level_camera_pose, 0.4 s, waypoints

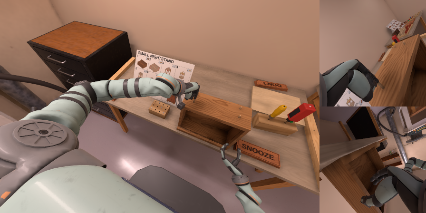R 340 620 208, 42 -28 86, -90 -2 43, 42, tips 13 12 105, 17 67 106, 3 67 106. L 148 435 379, 33 94 10, -78 33 -53, 0, tips 18 -37 67, 15 -41 105, 5 -37 62. Base. Head 27 50. Camera 1440, -2 80 60, 100 3 0
R585655302542472586410498543042t500500500i500500500m500500500 L537609345533594510422533447000t500500500i500500500m500500500 B500500500 E500500

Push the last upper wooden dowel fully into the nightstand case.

R585655302542472586410498543043m500501500 L537614345533594511422533447000t500499500i499501499m500500501
